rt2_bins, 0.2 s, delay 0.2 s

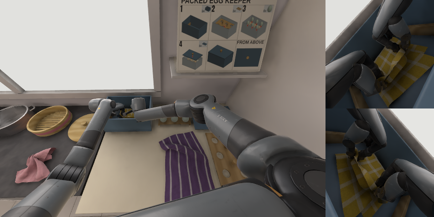R 664 69 828, -1 -1 -100, 97 26 -1, 1, tips 15 31 124, 24 48 124, 6 48 125, -14 42 57. L 679 171 830, -1 0 -100, -81 59 1, 0, tips 17 -27 123, 23 -44 122, 6 -43 123, -14 -43 56. Base. Camera 128 -16 1455, 66 -14 -74, -20 -98 0

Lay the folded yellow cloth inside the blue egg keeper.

0 125 129 122 129 131 128 255 128 128 128 128 128 128 128 128 128 128 128 128 125 129 122 128 131 128 255 128 128 128 128 128 128 128 128 128 128 128 128 128 128 128
